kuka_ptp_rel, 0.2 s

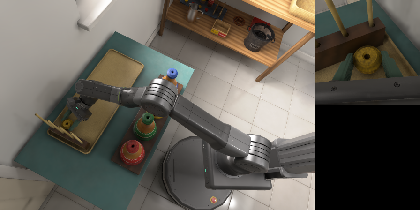R joints 21 78 34 62 58 84, 838 -151 36, 58 58 -57, 70 -71 0, 51. Torso joints 483. Base. Camera 524 130 991, -11 -39 -91, -99 -1 13

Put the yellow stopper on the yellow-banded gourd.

PTP_REL {A1 0.70, A2 -2.04, A3 2.75, A4 0.39, A5 -0.12, A6 -0.79}
GRIP(40.8)
